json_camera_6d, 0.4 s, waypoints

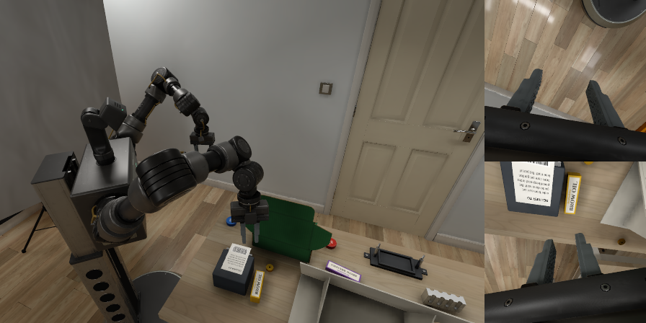R 25 239 792, 3 95 32, 100 -5 6, 27. L -189 -30 1271, 1 84 55, -99 -5 11, 60. Base. Camera 871, -1 -84 -55
{"right": {"position": [0.025, 0.239, 0.792], "rotation": [-0.070, -0.315, 0.947, 0.997, -0.054, 0.056], "gripper": 0.027}, "left": {"position": [-0.189, -0.030, 1.271], "rotation": [-0.120, 0.544, -0.830, -0.993, -0.055, 0.107], "gripper": 0.060}, "base": [0.000, 0.000, 0.000]}

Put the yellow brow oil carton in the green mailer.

{"right": {"position": [0.027, 0.248, 0.793], "rotation": [-0.067, -0.314, 0.947, 0.997, -0.051, 0.053], "gripper": 0.000}, "left": {"position": [-0.189, -0.030, 1.271], "rotation": [-0.122, 0.547, -0.828, -0.992, -0.054, 0.111], "gripper": 0.060}, "base": [0.000, 0.000, -0.001]}
